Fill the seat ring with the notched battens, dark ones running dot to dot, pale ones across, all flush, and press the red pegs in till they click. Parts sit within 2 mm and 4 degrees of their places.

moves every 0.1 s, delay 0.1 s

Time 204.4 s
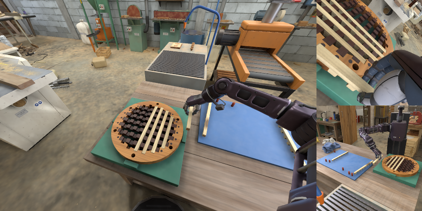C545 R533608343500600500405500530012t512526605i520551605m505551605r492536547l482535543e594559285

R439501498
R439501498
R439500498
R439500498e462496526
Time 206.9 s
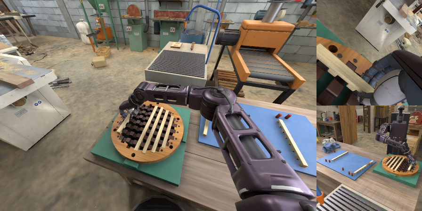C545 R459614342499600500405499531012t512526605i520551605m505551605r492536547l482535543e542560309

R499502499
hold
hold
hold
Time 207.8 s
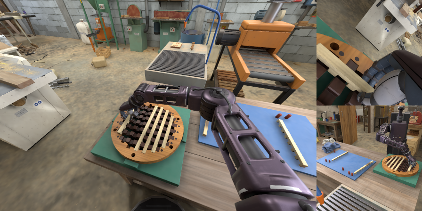C545 R459615342500600501405500531013t512526605i520552606m506552606r492536547l482535543e542560309

Rt500495500i500504500m500504500
Rm500503500
Rt500496500
Rt500496500m500502500
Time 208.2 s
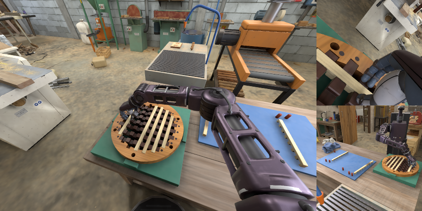C545 R459615342500600501405500531020t512523604i520555605m506555605r492536547l482535543e542560309

hold
Ri500501500
Ri500502500
Rm500499500
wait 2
R505495501500502500500t501498501m500501500
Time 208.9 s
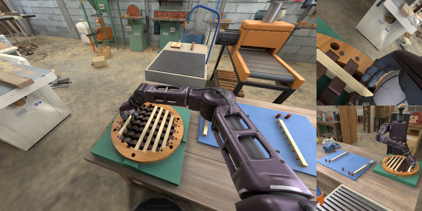C545 R459615342500600501405500531023t512521604i520557605m506556605r492536547l482535543e542560309

R513489503500506500500
R527487506500512500500t501500500r500500501l500500501
R540490508500517500500t500502500r500498503l500499503
R553493510500522500500r500499503l501498504e545486492
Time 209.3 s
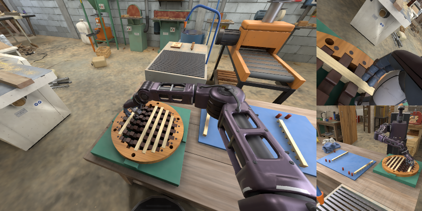C545 R469611344500600500410500544024t513520605i520557605m506557605r492536548l481535544e551557308

R561494510500525500500r500499505l500499503e549486488
R565496510500527500500t500501500e548488485
R566498509500528500500l500500501
R566499508499529500500r500499503l501499503
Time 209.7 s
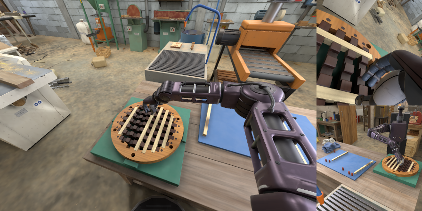C545 R493609348500600501431499572023t513521605i520557605m506557605r492535553l481534547e569552303

R566500506499529500500
R566500505500529499500l500500501
R565500503500529499500e536499475
R566500502500530499500e532499475
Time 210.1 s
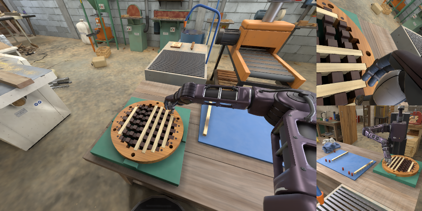C545 R520609351500600500464499593023t513521605i520557605m506557605r492534555l482533549e585552294

R566501500500529500500l500500501e530500474
R566502499500530500500e527501474
R566502497500529499500
R566503496499530499500
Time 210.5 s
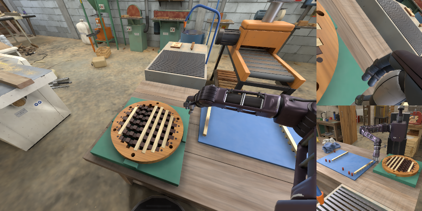C545 R546610351500600500503500600023t513521605i520557605m506557605r492534555l482533550e596552283

R566502494499530500500
R566503492500530500500
R566502490500530499500e517500475
R565503489500530499500e513498479
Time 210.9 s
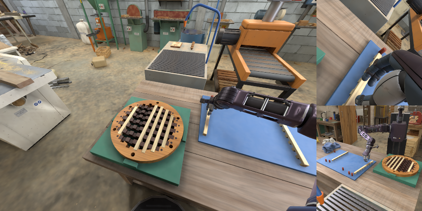C545 R572611348499600500543500590023t513521605i520557605m506557605r492534555l482533550e603554273

R564503488500530499500
R564503486500530499500
R563502484500530499500
R564502482500530500500
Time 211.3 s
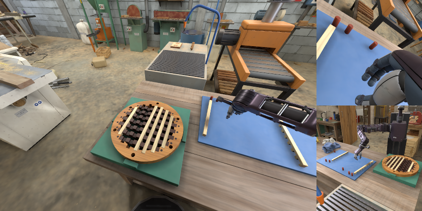C545 R597613343500600500575500566023t513521605i520557605m506557605r492534555l482533550e608555266

R564503480500530500500
R562503479500530499500
R562503478500530499500e504500492
R561502476500530499500e502500495
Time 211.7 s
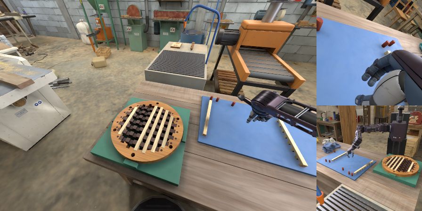C545 R623615335499600500595500530023t513521605i520557605m506557605r492534555l482533550e610556260

R561502474500530499500e502499497
R561502472500530499500
R559502473500529500500
R551502474500525500500
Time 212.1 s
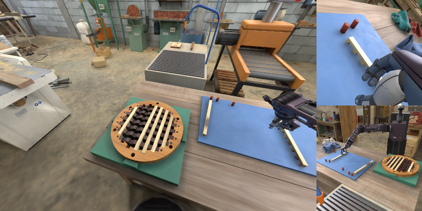C545 R647615324499600501600501490023t513521605i520557605m506557605r492534555l482533550e610556260

R541503478500521499500
R528507484500514499500
R517510490500509499500
R508508495
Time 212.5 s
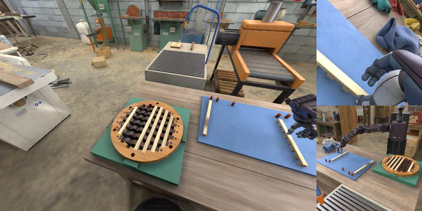C545 R660618317500600501595501469023t513521605i520557605m506557605r492534555l482533550e608559263

hold
hold
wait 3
R498499500
hold
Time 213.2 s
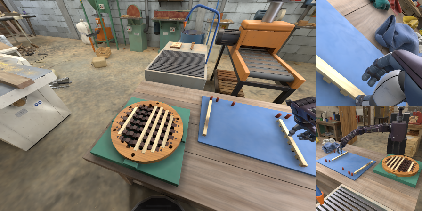C545 R660619317500600501595500468023t513521605i520557605m506557605r492534555l482533550e608559264

hold
hold
R498504499499501500500e497499505
R498509499
R498513499
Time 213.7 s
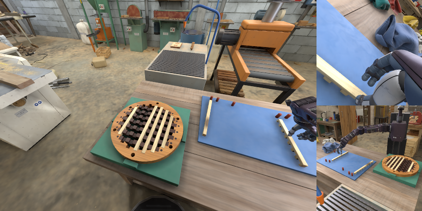C545 R660621317500600500594500467023t513521605i520557605m506557605r492534555l482533550e607560265

R498514499
R499511499
R499507499t500506500i500495500m500495500
R499503500
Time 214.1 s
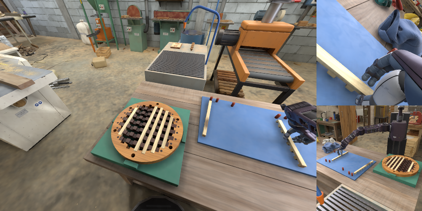C545 R660627317500600500594500467023t513522605i520557605m506556605r492534555l482533550e607562266

R499501500t500506500i499494500m500495500
Rt500506500i499494500m500494500
Rt500503499i500499499m500499499
Rt500508497i500497498m499497498r500500499l501500499
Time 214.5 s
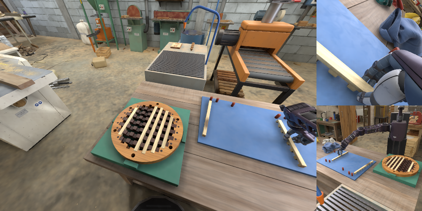C545 R660627317500600500594500467013t513526606i520552606m506552606r492534555l482533550e606563267

Rt501512496i499496498m499495497r500500497l501500498
Ri499495499
Rr500500497l500500498
Rl500500498
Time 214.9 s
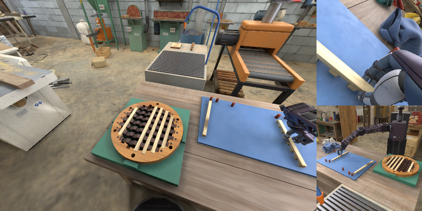C545 R660628317500600500594500467012t513527605i520552605m505552605r492534553l482533548e606563267

Rr500500498
R499497499r500500498l501500498
R499494499
R499490499r500500498l500500498
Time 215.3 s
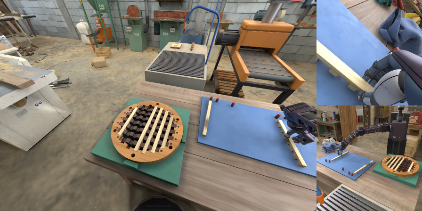C545 R660627317500600500594500467012t513527605i520552606m505552605r492533550l483533546e607562266

R499487499
R499483499
R499482499r499501499l500501499
R498485500
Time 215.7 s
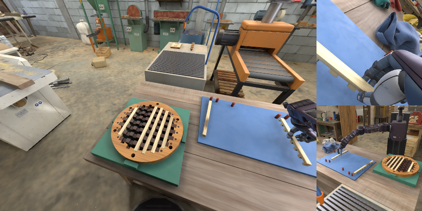C545 R660621317500600500594500467012t513527605i520552606m505552605r492534549l482534544e608560265

R499489500
R499493499
R499496499r500501499l500501499
hold
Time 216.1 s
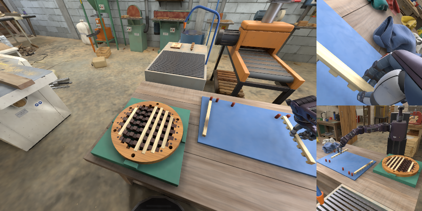C545 R660618317500600500594500467012t513527605i520552606m505552605r491534548l482535544e608559264

hold
R493497504500496500500
R486494510500491500500
R478493516500485500500t500510497r500501499
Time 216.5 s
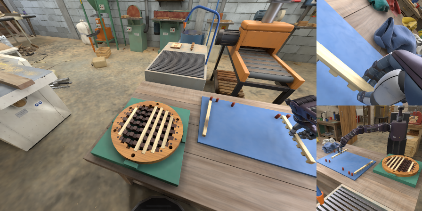C545 R658617319500600500596500472012t513527605i520552606m505552605r491535547l482535543e608558263

R471494521500480500500
R464496526500475500500
R459496529500472500500
R454495530500470501500e501495499
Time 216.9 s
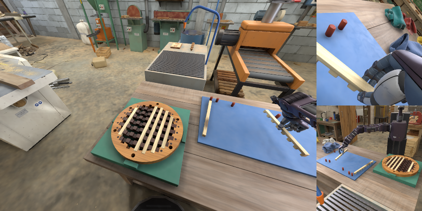C545 R645616328500600499600500503012t512527605i520552605m505552605r492536547l482535543e609558261

R453495529501470501500e500495500
R452495528501469501500e500495501
R451495526501469500500
R449495525500469500500
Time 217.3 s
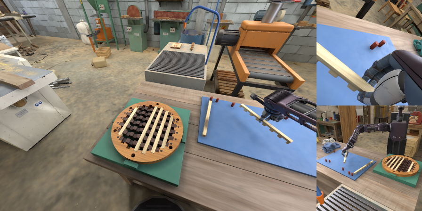C545 R627614340500600500590500543012t512527605i520552605m505552605r492536547l482535543e609556262

R448495524500469500500
R447495522500469501500
R446495520500470501500
R445495518500470501500
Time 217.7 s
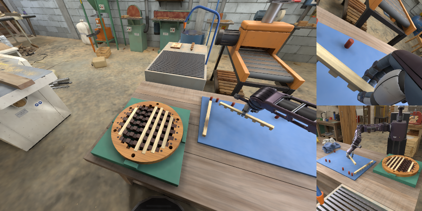C545 R607612349500600500565500576012t512527605i520552605m505552605r492536547l482535543e608556265

R444495516500470500500e494497513
R442495515501469501500e494497514
R440494513501470501500e491497514
R438495510500470501500e489498517
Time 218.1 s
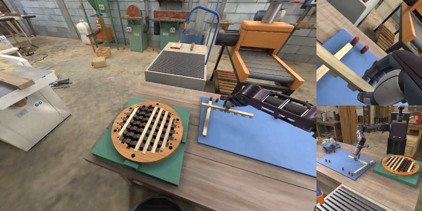C545 R584611355499600500529500596012t512527605i520552605m505552605r492536547l482535543e605555271

R436494508500470500500e487497519
R434494506500469500500e486498520
R433495504500470501500e483498523
R433496501500471501500e481498524
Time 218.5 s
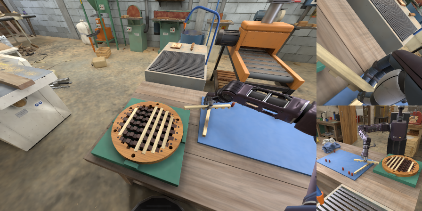C545 R559609358500600499488501599012t512527605i520552605m505552605r492536547l482535543e599554279

R433498499500472501500e481499522
R433500496500472500500e478501524
R433500494500473500500
R433499491500474501500
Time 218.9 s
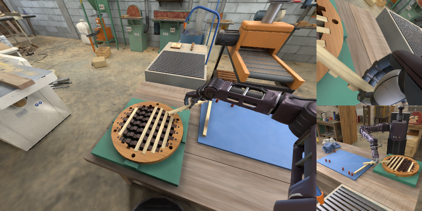C545 R533610357500600499452501588012t512527605i520552605m505552605r492536547l482535543e590555289

R433500488500475501500
R434499487500476501500
R435500485500477500500e467500523
R435500483500478500500e464499522
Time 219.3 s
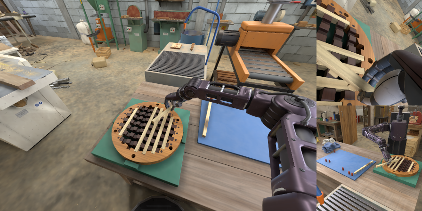C545 R508610352499600499426501567012t512527605i520552605m505552605r492536547l482535543e578556298

R435500481500479500500e462500520
R436501479500480501500e460504518
R438503479500481501500e458505516
R445504480500484500500
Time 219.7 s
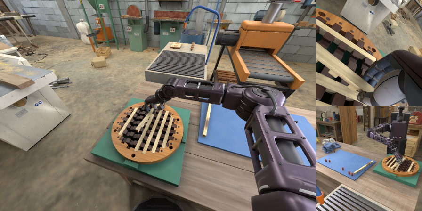C545 R483610345500600498410500544012t512527605i520552605m505552605r492536547l482535543e563556305

R455505482500487500500t502510497i499494498m500495498
R467506486500491500500
R477506490500494501500
R487504494
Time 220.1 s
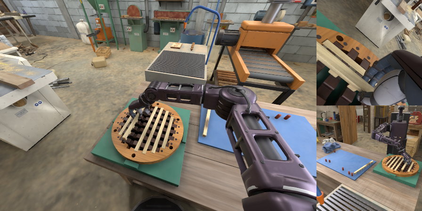C545 R469612340500600498405501531012t513527605i520552605m505552605r492536547l482535543e552558308

hold
hold
R500500499
R500500499500499500500
hold
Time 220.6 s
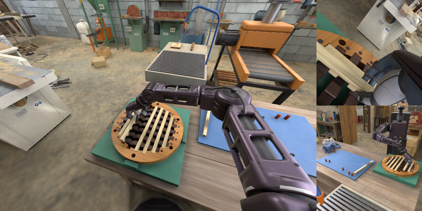C545 R468613339499600498405500531012t513527605i520551605m505552605r492536547l482535543e551559308

hold
hold
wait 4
R500502498501501501500
R500503497502502501500
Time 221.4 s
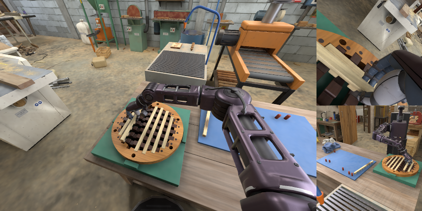C545 R468613339499600498405499530012t513527605i520551605m505552605r492536547l482535543e551559308

R499503497
R499501499
R499502499
R499503499
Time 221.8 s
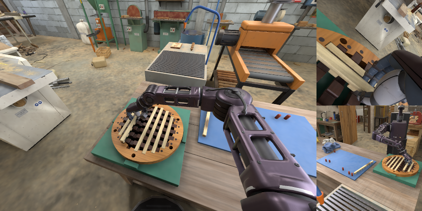C545 R468614339498600500405499532012t513527605i520551605m505552605r492536547l482535543e552560308

R499504499
R499503499
R499502499
hold
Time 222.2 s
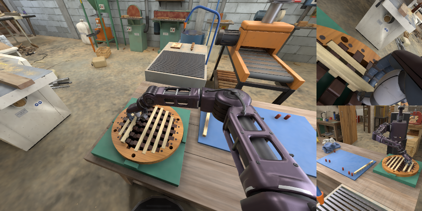C545 R468615339498600500405499532012t513527605i520551605m505552605r492536547l482535543e552561308

hold
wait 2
R499500499
Rt500510497
R499501499
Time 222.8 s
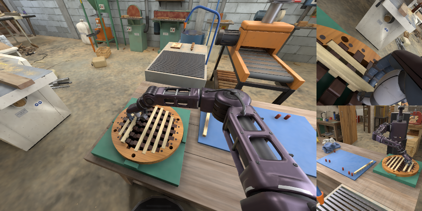C545 R468616339498600500405499532012t513527605i520551605m505552605r492536547l482535543e552561308

hold
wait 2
R499501499
R499502499t501508498i499496499m500497499
Rt500503500i500499500m500499500
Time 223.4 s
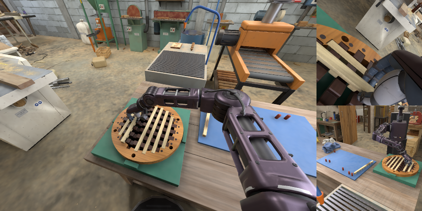C545 R468616339498600500405499532012t512527605i520551605m505552605r492536547l482535543e551561308

Rt500499500i500501500m500501500
Rt500497500i500503500m500503500
Rt500495500i500504500m500504500
Rm500503500
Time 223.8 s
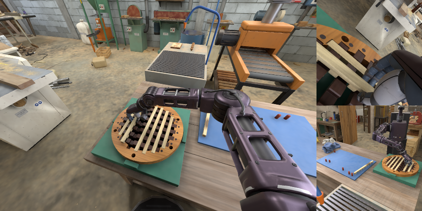C545 R468616339498600500405499532016t512526605i520554606m505554606r492536547l482535543e551561308

hold
Rt500496500
Rt500495500
hold
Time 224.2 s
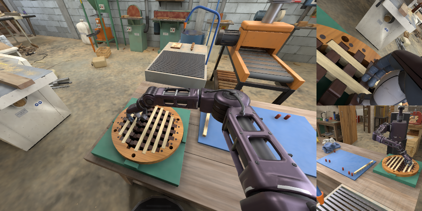C545 R468616339498600500405499532020t512524604i520557606m505557606r492536547l482535543e551561308

Rt500496501
hold
Rt501497501
hold
R503498499t501496501
R507493500
R516489502t500497500
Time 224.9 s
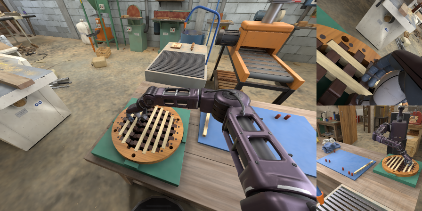C545 R468616339499600500405499532024t513520605i520557606m505557606r492536547l482535543e553561308

R527489504t500501500r500500503l501498502
R539491506500501500500t500502500r500499503l500499502e532494492
R547493507500502500500r500498506l500499505e537494489
R552495508t500502500r500500504l500500503e539496486
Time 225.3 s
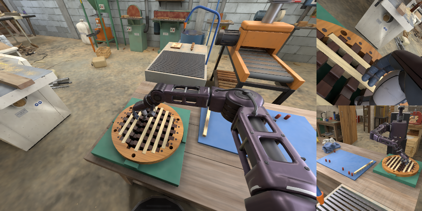C545 R480612341498600500405498532024t513520605i520557606m505557606r492535549l482534545e564558305

R554497508500502500500r500500502
R555498508r500500502l500500501
R555500508500502499500l500500501
R554500508l500500501
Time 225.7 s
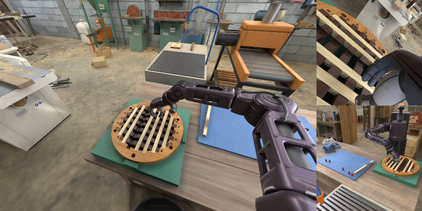C545 R501611344498600500406498535022t513522605i520557606m505557606r492534553l482534548e579559298

R553500508500502499500r500500502l500500501
R553500508e524501482
R553500509500502499500e521499483
R553501509500502499500l501499501
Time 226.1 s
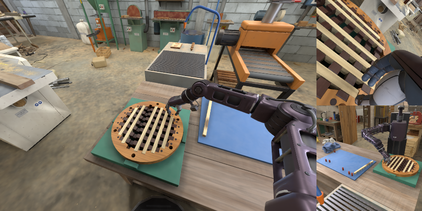C545 R523611348498600500407498537022t513522605i520557606m505557606r492534555l481534549e589560290

R554504509500502499500
R554507508500502499500
R553508508
R553509508500502499500
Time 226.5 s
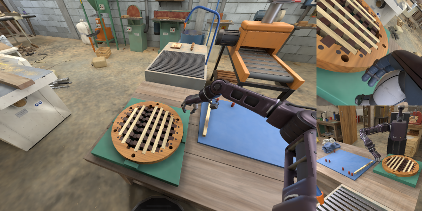C545 R544613351499600500408499539022t513522605i520557606m505557606r492534556l482533550e595563284

R553508508e505502495
R549508508500502499500
R542507507
R531510504
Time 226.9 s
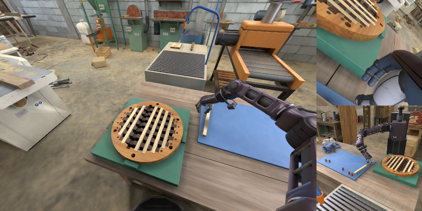C545 R564617355499600500409500541022t513522605i520557606m505557606r492534556l482533550e596564283

R520511503
R509511501
R503505500500501500500
R500501499
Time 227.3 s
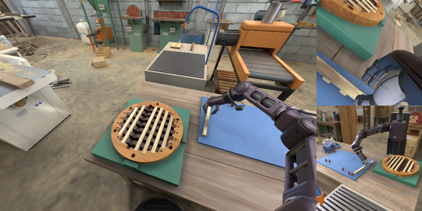C545 R572621356500600500409500541022t513522605i520557606m505557606r492534556l482533550e594566283

hold
hold
hold
R499504500500500499500
R499509500
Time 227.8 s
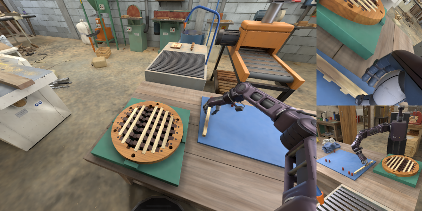C545 R572621356500600500409500542022t513522605i520557606m505557606r492534556l482533550e594566283

R498513500
R498512499
R499510499
R499507499t499508500i500493500m500494500
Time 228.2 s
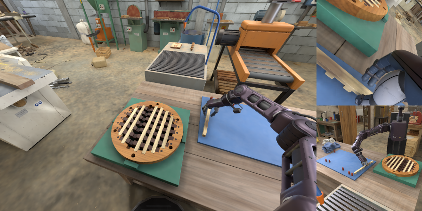C545 R572626356500600500409500542022t513522605i520557606m505557606r492534556l482533550e593569284

R499504499
R499502499t500508499i500493499m500494499
Rt500504499i500497499m500498499
Rt501509497i499495498m500497498r500500499l500500499
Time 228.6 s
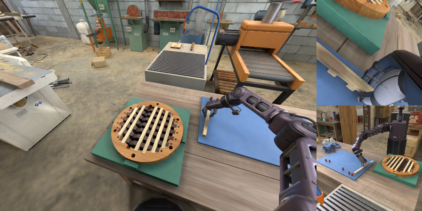C545 R572627356500600500409500542013t512526606i521552606m505552606r492534556l482533550e593570284

Rt501514496i499494498m500495498r500500497l500500498
Rl501500498
Rt501512496l501500498
Rm499495498r500500498l501500498
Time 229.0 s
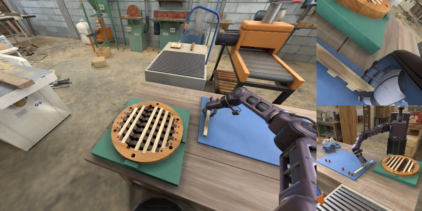C545 R572627356500600500409500542012t512527605i521551606m506552605r492534553l483533548e593570284

hold
Rt502512496r500500498l500500498
R499497499
R499494499r500500498l500500498
